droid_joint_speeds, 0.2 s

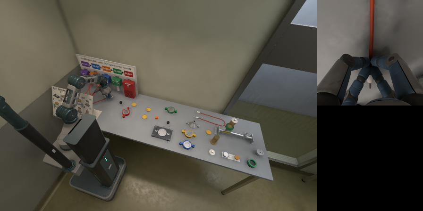R joints 64 34 38 90 -1 49 -9, 76 -598 32, 0 -6 -100, 2 -100 6, 5, tips 0 -13 158, 15 0 159, 0 12 154, -10 0 154. Torso joints 594. Base. Camera -715 339 1183, 14 -65 -75, -96 -28 6

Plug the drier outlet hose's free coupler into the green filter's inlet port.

[0.15, 0.17, -0.35, 0.26, -0.43, -0.03, -0.58, 1.00, 0.000, -0.045, 0.035, 0.060, 0.000, 0.055, 0.000, 0.064, 0.049, -0.065, 0.000, 0.050, 0.000, 0.000, 0.000, 0.00]
